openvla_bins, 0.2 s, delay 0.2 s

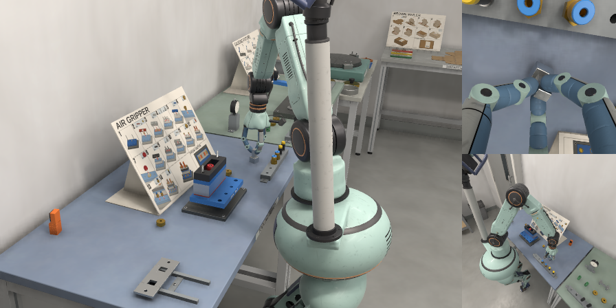R 89 -17 1802, -3 91 40, -66 28 -70, 7, tips 0 -9 145, 11 4 146, -12 6 146. Base. Camera 768, 3 -91 -41

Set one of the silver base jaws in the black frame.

126 117 117 128 133 128 0 128 128 128 128 128 128 128 128 128 128 128 128
